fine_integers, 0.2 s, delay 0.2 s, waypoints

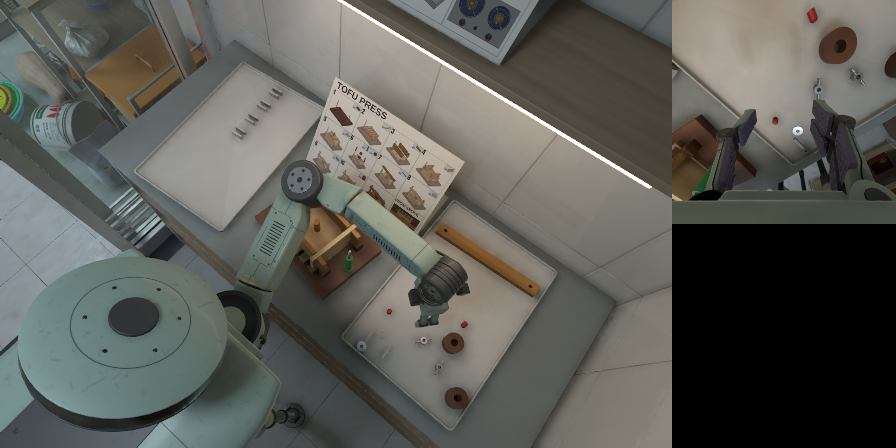R 556 -284 128, 0 0 -100, -67 -75 0, 70. Base. Camera 234 -267 1212, 31 24 -92, 63 -77 1
55645,-28384,12799,-29314,11195,-22,6985,0,0,0

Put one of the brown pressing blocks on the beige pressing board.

56184,-38809,9075,-29323,11232,-58,6985,-2,-48,-2
